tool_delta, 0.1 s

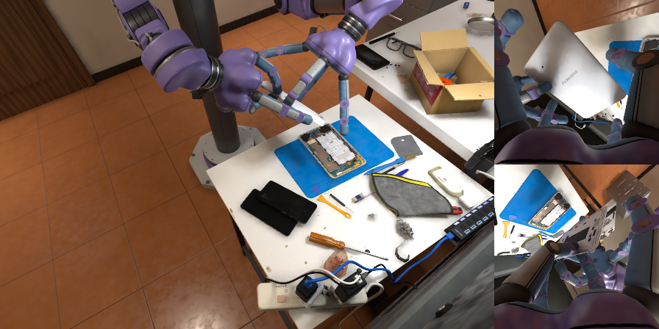R 19 434 527, 63 65 41, 54 -76 37, 0, tips 0 -7 178, 116 0 176, 0 8 178, -116 0 176. L 72 473 546, -65 69 -32, 25 59 77, 142, tips 0 82 179, 145 0 158, 0 -80 179, -146 0 158. Camera 689, -8 80 59, 99 10 0

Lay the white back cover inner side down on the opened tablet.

R500500500500500500500t500514491i500500500m500479486r500500500 L501500503500500500497t500498500i501500500m500501500r500500499
